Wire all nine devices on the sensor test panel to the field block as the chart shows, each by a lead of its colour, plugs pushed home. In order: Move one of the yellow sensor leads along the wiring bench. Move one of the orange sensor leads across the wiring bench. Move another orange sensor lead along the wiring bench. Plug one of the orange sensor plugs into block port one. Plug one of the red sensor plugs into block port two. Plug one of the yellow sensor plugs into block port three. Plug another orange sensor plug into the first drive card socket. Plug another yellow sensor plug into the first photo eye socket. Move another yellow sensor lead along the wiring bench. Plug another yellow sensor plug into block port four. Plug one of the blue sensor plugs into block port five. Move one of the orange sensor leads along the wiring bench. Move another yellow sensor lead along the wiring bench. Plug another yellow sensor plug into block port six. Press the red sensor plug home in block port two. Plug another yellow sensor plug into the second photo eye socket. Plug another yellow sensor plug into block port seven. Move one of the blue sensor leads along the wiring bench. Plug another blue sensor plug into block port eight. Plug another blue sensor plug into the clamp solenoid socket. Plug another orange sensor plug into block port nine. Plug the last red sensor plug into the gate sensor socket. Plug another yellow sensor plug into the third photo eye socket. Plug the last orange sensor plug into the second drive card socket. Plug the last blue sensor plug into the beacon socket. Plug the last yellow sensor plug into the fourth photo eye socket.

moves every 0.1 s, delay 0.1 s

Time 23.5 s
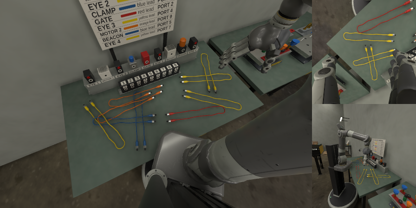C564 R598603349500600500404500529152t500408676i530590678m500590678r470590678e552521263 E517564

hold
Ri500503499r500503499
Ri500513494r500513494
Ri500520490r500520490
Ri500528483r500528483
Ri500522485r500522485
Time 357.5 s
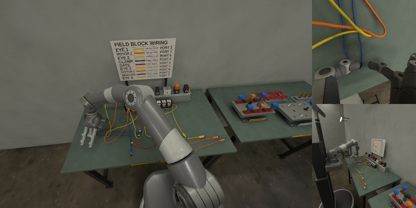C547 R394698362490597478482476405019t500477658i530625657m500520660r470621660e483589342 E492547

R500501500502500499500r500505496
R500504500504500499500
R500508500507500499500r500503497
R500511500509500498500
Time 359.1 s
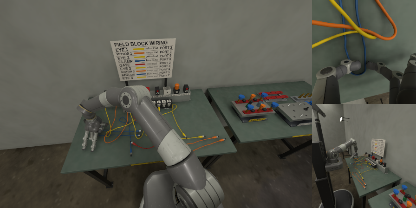C547 R393704363493599492481491402011t500481658i530625657m500515660r470625656e479587338 E492547

R500503498t500504500m500495500
Rm500495500
Rt500504500m500495500
Rt500504500m500495500
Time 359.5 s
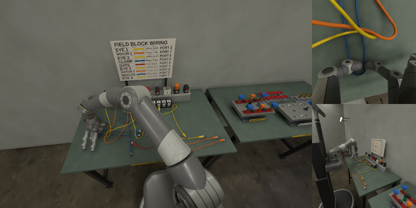C547 R393704363493599492481491402003t500484658i530625657m500510660r470625656e479587338 E492547

Rt500504500m500495500
Rt500504500m500495500
Rt500505500m500495500
Rt500501499m500498499
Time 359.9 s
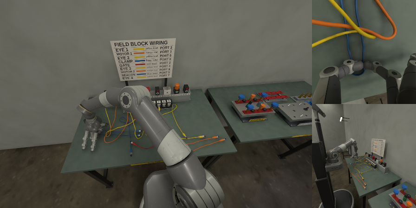C547 R393704363492599492481490402000t500487658i530625657m500506661r470625656e479587338 E492547

Rt500507496i500498502m500489493r500496504
Rt500512492i500494505m500481487r500493506
Rt500515490i500491508m500476483r500493506
Ri500492507r500492506
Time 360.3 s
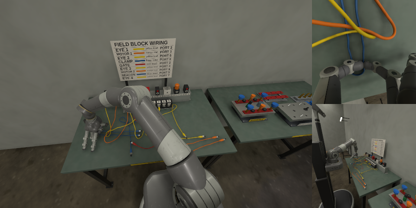C547 R393704363492599492481490402000t500487658i530619662m500506660r470619662e479587338 E492547

Ri500492506r500492506
Ri500492506r500492506
Rr500492505
R501500499498500500500i500498501r500492505
